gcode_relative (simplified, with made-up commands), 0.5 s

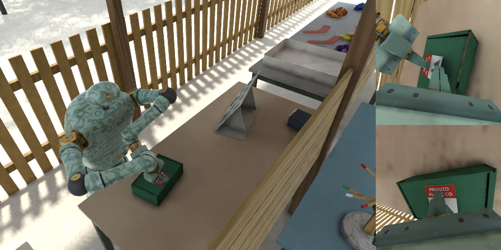R 579 -93 94, -1 38 -93, 4 -93 -38, 0. L 503 -95 107, 72 -28 -63, -66 -3 -75, 0. Base. Camera 1186 -745 1178, -42 64 -65, 85 53 -3

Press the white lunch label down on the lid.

T2 G91 G1 X0.5 Y0.0 Z0.1 A-0.2 B0.2 C0.0 S26.1
